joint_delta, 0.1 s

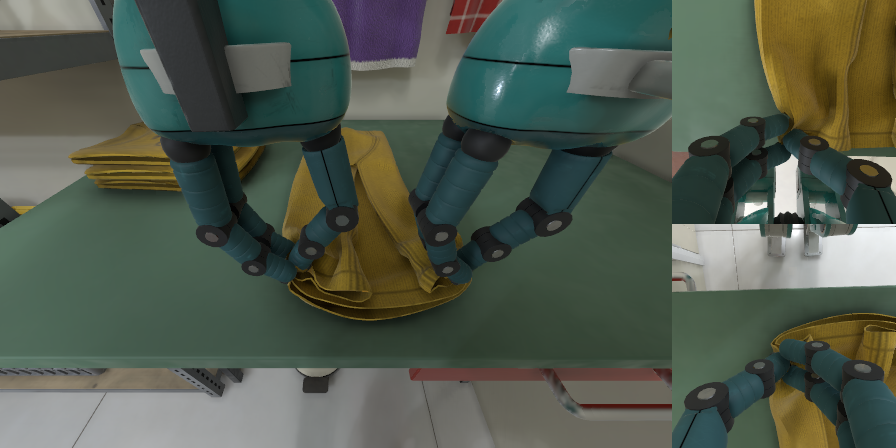R joints 89 53 -82 130 87 -78 4, 302 -94 917, -3 3 -100, -2 100 3, 0, tips 0 -4 146, 12 5 146, -12 5 147. L joints 96 43 -87 124 -91 74 11, 302 35 918, -3 -4 -100, 0 -100 4, 0, tips 0 8 145, 12 -5 147, -12 -2 146. Torso joints 484. Base. Head 0 42. Camera 192 0 1047, 74 0 -67, 0 -100 0

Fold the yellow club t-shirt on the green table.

R515515521487539492473500t500523487i500485493m500481490 L512517521491532508474500t500478489i500519490m500514493 B500500500 E499500
